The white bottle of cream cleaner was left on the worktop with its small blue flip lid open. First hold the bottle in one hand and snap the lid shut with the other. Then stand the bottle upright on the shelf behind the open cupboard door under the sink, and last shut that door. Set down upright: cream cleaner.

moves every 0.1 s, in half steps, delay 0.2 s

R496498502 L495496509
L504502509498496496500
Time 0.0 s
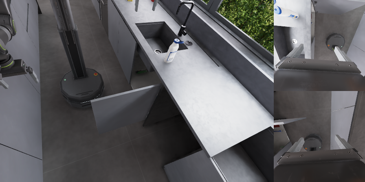C554 R385645351500600500407500462110e351610413 L528598479500600500407500463110e521533552

L517510507497488493500
L529520504495482489500e510544506
L538530501492476484500
L546536498493472481500
L546536493492472479500
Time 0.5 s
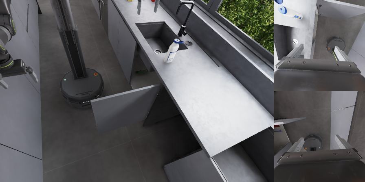C554 R385645351500600500407500462110e351610413 L533602478506600497412504453110e522536553

L543536488490472478500
L540536485490472480500
L536534483490472480500
R496500502 L535532481491472478500
L534530483492472479500
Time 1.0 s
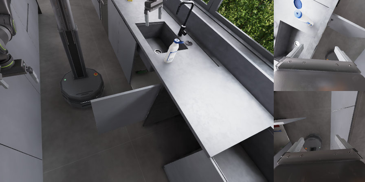C554 R385645351500600500407500462110e351610413 L547613475526596494430514430110e524562552

L532528484490472480500
L531528485490472480500
L527526487490472480500
L525522488490472480500
L524520490491472482500
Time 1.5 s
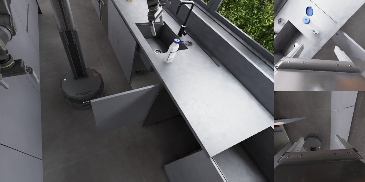C554 R385645351500600500407500462110e351610413 L557622469545589495455518413110e521585544

L522520491493472481500
L523520493493470481500
L522518494493470481500
L519518498493470481500
L519518498495472480500
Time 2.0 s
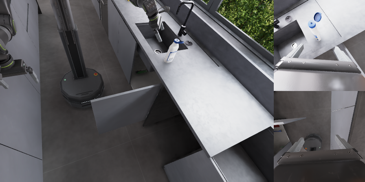C554 R385645351500600500407500462110e351610413 L564628466560580504485516403110e515602534

L517516498495472480500
L517516498495470480500
L517516498495470480500
L517514498497472479500
L515514499499474479500
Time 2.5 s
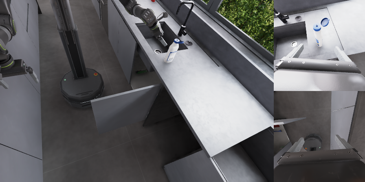C554 R385645351500600500407500462110e351610413 L570634465570569519516511402110e508612523

L515512499498474477500
L518512500498474477500
L515510499499480479500
L511506499499486485500
L504502500498492492500
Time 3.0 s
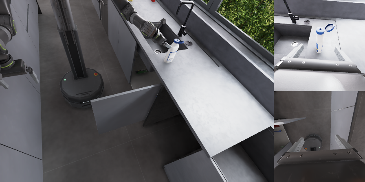C554 R385645351500600500407500462110e351610413 L576638464576554536542503409110e502618511

hold
L496496502499500498500
hold
L496498502500500500497
L505508506
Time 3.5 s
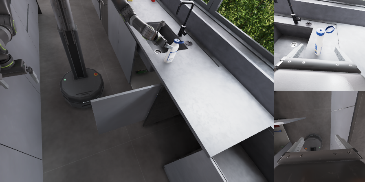C554 R385645351500600500407500462110e351610413 L577639464577550540546499411110e500618507

L517524512500500500491
L533540517
L545554525500498500492
L546556527
L541548525500500500488
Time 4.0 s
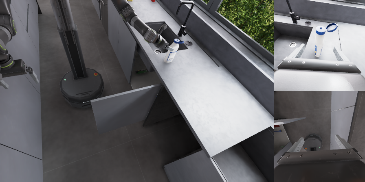C554 R385645351500600500407500462110e351610413 L583647466577550540547500412094e501618507

L537538522500500500500
L535532523500500500491
L532528520
L527522518
L517512512
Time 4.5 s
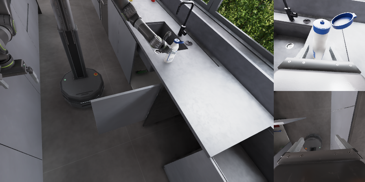C554 R385645351500600500407500462110e351610413 L595659473576550541548500412072e503614502

L503502507
hold
L495496503500500500468
hold
hold
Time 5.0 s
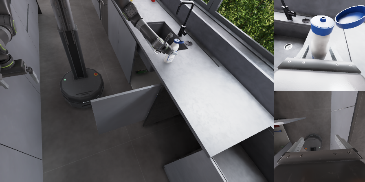C554 R385645351500600500407500462110e351610413 L599663475576550541547500412072e505611498

hold
hold
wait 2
L495494503500500500493
L495494503500500500504
hold
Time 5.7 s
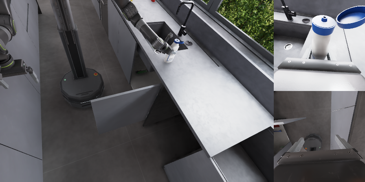C554 R385645351500600500407500462110e351610413 L599663475576550541548500412045e505610498

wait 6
R497498504 L495490503
R505494506497494495500 L488470499
R514488511496490491494 L481442493500502500500
R521482516494484487500 L464424480499510498500
R527478520492480484490 L443420465501520497500
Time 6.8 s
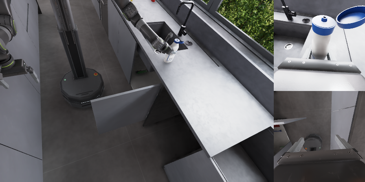C554 R386645351501600500408501461110e351611414 L598661474576551541548501412045e505612500

R532476520491478482500 L430442452501528497500
R534476519491476482486 L427466444499534498500
R536478520493476481500 L426480443499538498500
R538478519493478481496 L427480442501538497500
R536474520491478482500 L426482443501538497500
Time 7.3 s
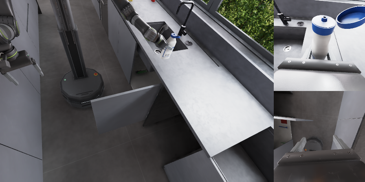C554 R395639356516598494418510443096e351614417 L583647464583551524528501404045e501619514

R535474521491476482496 L423480442499538498500
R535474523491476482500 L421480443499538498500
R535476523493478481496 L422480440499538498500
R535476523493478481500 L422480440499538498500
R535474521490476480496 L420480441499538498500
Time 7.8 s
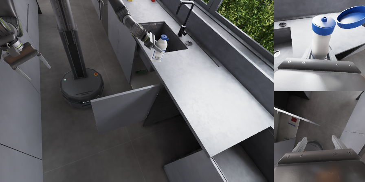C554 R406632361534594492435517426088e353617420 L563643448586551494492501400045e491627520

R535474521490476480500 L419482443499538498500
R534474524491478482496 L419480443497538499500
R535474526491478482500 L419480443497538499500
R536474525493476481496 L419480443499538498500
R535472523493476481500 L417480442499538498500
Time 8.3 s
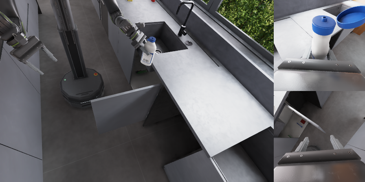C554 R417626367552585494457520412076e355618422 L542640432578551463457500410045e480634520

R534472524491476482496 L417480442497538499500
R534474524491476482500 L418482444498538501500
R534472524490478480495 L416480445500538500500
R533472526491478482500 L416480445499538498500
R533474526493476481496 L416480445497538499500
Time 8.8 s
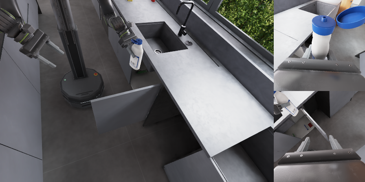C554 R428619373566575502482518403068e358618423 L520637416560551438428500430045e469638516

R534474524493476481500 L417480447497538499500
R532472525491478482496 L415480448497538499500
R533472526491478482500 L415482448498538501500
R533472526491476482497 L415482448500538500500
R530474525491478482500 L416480450498536501500
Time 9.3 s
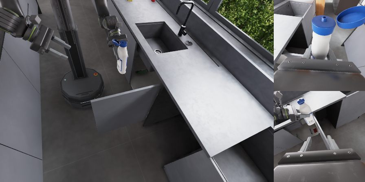C554 R439612379577563512506511401055e361617424 L498633401535550421408500460045e460639508

R527478523494480483500 L418482455498534501500
R519482517496484487500 L433484463498530501500
R513484514496490491500 L452486474498522501500
R507490510 L474490488
R501496506499498498497 L491492500
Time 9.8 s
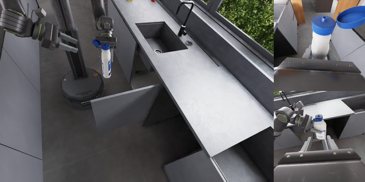C554 R447606384582551524527502404052e366615424 L477630388507550414400500492045e454638497

R498498505500500500497
R495498504500500500500
hold
R496498502
hold
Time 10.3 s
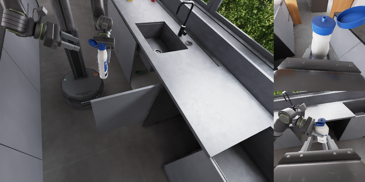C554 R449605386583550525529500404052e366614424 L474630386503550414400500496045e453637496

hold
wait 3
R494496505 L495492504
L494492505
hold
hold
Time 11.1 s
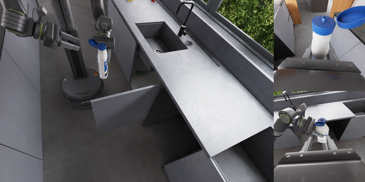C554 R448604386583550525529500404049e366614424 L474629386503550414400500496045e453637496

hold
R516500510500500500460
R536500516500500500460
R546498518498500501460
R544494517
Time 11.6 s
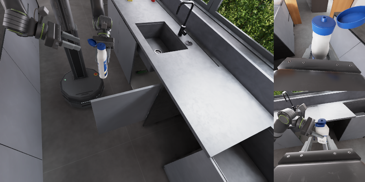C554 R451605387583550526529500404049e367614424 L474629387503550414400500496045e453637496

R536484514
R526474508500500500461
R520468506
R520468504 L497494504499502498500
R526474503 L497494504
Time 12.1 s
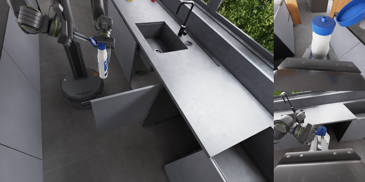C554 R462601389582551525529500404008e376610426 L474629387503550413400499496045e453637496

R531480505
R534486506
R534494506
R529500506
R527502505499502498500
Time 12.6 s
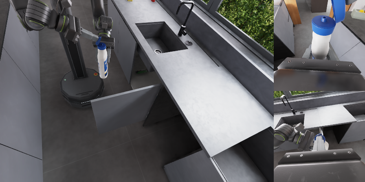C554 R471596390582551526530500405000e382604424 L474629387503550413400500497045e453637496

R522506505
R516512506
R509514505
R502516504
R496520502
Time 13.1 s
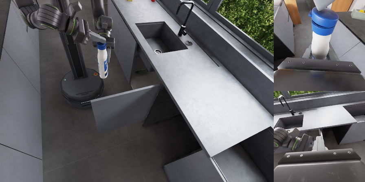C554 R479599390583550525529500404000e386601425 L474629387502550414400500497045e453637496

R495524503
R495528503
R493532503
hold
L496476502
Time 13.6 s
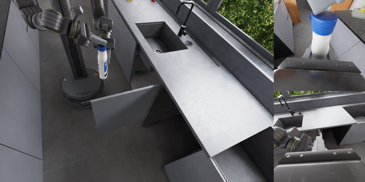C554 R479601390584548525529499404000e386602426 L474631387502552414400499497045e453637496

R492524502
hold
R490520503
R487498502
R479474499501500506515
R455456495501500506500
R432448493500502504540 L499498507499498498500
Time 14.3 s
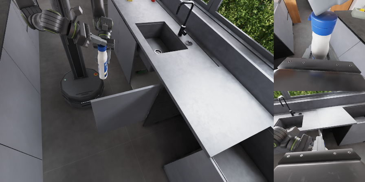C554 R479601390584548525529499404000e386602426 L474631387502551414400499497045e453637496

R409470491500504504540 L511514519500490500500
R394498491500506504540 L529524533500482500500
R389510491500506504540 L550538549500474500500
R396512492500504504540 L564544560498468501500
R418510495500502504535 L568550567498464501500
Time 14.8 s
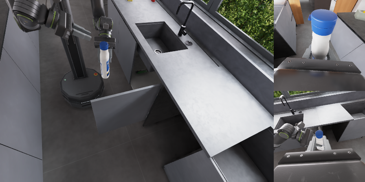C554 R460593387583552522525501403031e376607422 L478632390509550414401500490045e453638500

R441506497501502502500 L567550570499464498500
R469504500 L565550571500464500500
R487500502 L562548574500464500500
L562548579500464500500
L559548580500464500500
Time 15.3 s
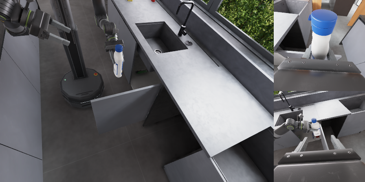C554 R441596385582554520522501403080e363613421 L497646407536549421409499458045e453642517

L556548584499466498500
L551548587499466498500
L549546587500464500500
L545546589498466501500
L543546590499466498500
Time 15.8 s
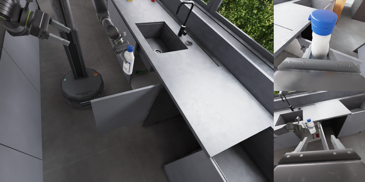C554 R441596385582554520523501403080e363613420 L514660429560548436428499431045e454642532

L541546594499466498500
L537546595500466500500
L534546597500466500500
L530544594500466500500
L528542591500468500500
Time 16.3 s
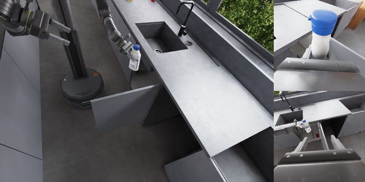C554 R441596385582554520523501403080e363613420 L526674453577548458453498412045e454640543

L522532574501474497500
L512520552501482497500
L504506527500490500500
hold
L496494502
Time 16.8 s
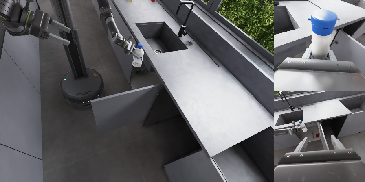C554 R441596386582554520523501403080e363613420 L534685474585548479477498403045e456638549

hold
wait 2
R497500504 L496496502
R496504502e504504498 L496500502e503508496
R496510502e503510496 L496508500e503514496
R494516501e501516497 L496514500e503520496
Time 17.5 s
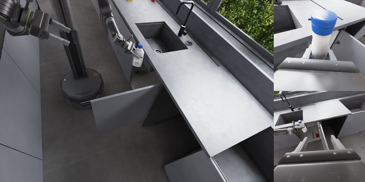C554 R441596386582554520523501403080e363613420 L534686475585548480479498402045e456638549

R495522503e501522497 L496518502e503526496
R496530502e501528497 L496524502e503532496
R496536502e504534498 L496530502e503538496
R496540502e502538499 L498536501e502542495
R496544502e501542502 L497542499e501542493
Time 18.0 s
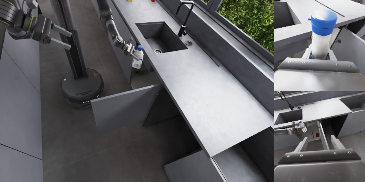C554 R441602385582554520523501403080e363619420 L534692475585548480479498402045e456644549

R495548503e501542502 L496544500e501542493
R495544503e500540500 L496540502e500542496
R496538502e501538497 L496534502e501540497
R496534502e503536496 L496532502e501540497
R496536502e503536496 L496534502e501540497
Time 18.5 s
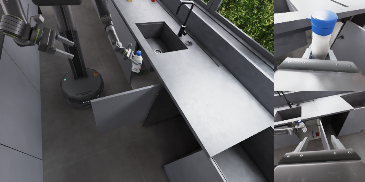C554 R441615386582554520523502403080e362631421 L534705475585548480479498402045e456656548

R496538502e501536497 L496534502e501540497
R496540500e501538497 L496534502e500540496
R494536501e501536497 L496532502e501540497
R495538503e501538497 L496534500e500540496
R496536502e504536498 L496534500e501540497
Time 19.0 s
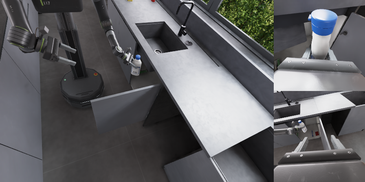C554 R441626385582554520523501403080e362642421 L534716475585548480479498402045e456667548

R496536502e503536496 L496532502e501540497
R496538502e502538499 L498534501e503540496
R496538502e502538499 L498536501e503540496
R496536502e502536499 L496534502e501540497
R496536502e501536497 L496532502e501540497
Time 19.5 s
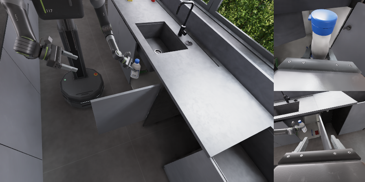C554 R441637385582554520523501403080e362653421 L534727475585548480479498402045e456678548

R496536502e501536497 L496532502e501540497
R496536502e501536497 L498532501e501540497
R496536502e501536497 L498532501e501540497
R496540502e502538499 L497536499e500540496
R496540502e502538499 L496536500e500540496
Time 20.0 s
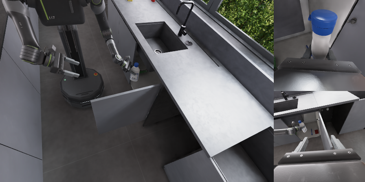C554 R441648385582554520523501403080e362664421 L534738475585548480479498402045e456689548

R496536502e501536497 L496532502e501540497
R496534502e501536497 L496530502e502540499
R496538502e501538497 L498534501e501540497
R496538502e501538497 L498534501e501540497
R496538502e502538499 L498534501e501540497
